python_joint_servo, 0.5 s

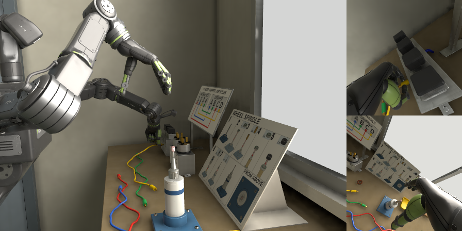R joints 99 55 -50 111 -99 111 -131, 430 -263 368, 0 0 -100, 100 0 0, 96, tips 15 -12 123, 21 106 124, 4 106 125, -13 107 122, -28 104 102. L joints 98 44 -120 79 -108 84 -48, 555 395 36, 9 -7 -99, 3 -100 8, 1, tips 17 -35 105, 18 -57 108, 6 -45 63, -10 -43 56, -22 -42 50. Torso joints 413. Base. Camera 352 -1050 418, 19 97 -15, 98 -20 -3
right.servo_j([1.731, 0.966, -0.865, 1.944, -1.728, 1.938, -2.289])
right.gripper.move(0.096)
right.move_thumb(0.015, -0.012, 0.123)
right.move_index(0.021, 0.106, 0.124)
right.move_middle(0.004, 0.106, 0.125)
right.move_ring(-0.013, 0.107, 0.122)
right.move_little(-0.028, 0.104, 0.102)
left.servo_j([1.715, 0.768, -2.097, 1.374, -1.894, 1.461, -0.840])
left.gripper.move(0.001)
left.move_thumb(0.017, -0.035, 0.105)
left.move_index(0.018, -0.057, 0.108)
left.move_middle(0.006, -0.045, 0.063)
left.move_ring(-0.010, -0.043, 0.056)
left.move_little(-0.022, -0.042, 0.050)
torso.move(0.413)
base.move(0.000, 0.000, 0.000)

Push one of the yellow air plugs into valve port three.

right.servo_j([1.730, 0.965, -0.866, 1.940, -1.731, 1.936, -2.291])
left.servo_j([1.706, 0.747, -2.091, 1.331, -1.888, 1.452, -0.860])
left.gripper.move(0.000)
left.move_thumb(0.019, -0.051, 0.097)
left.move_index(0.022, -0.040, 0.097)
left.move_middle(0.006, -0.044, 0.063)
left.move_little(-0.021, -0.041, 0.051)
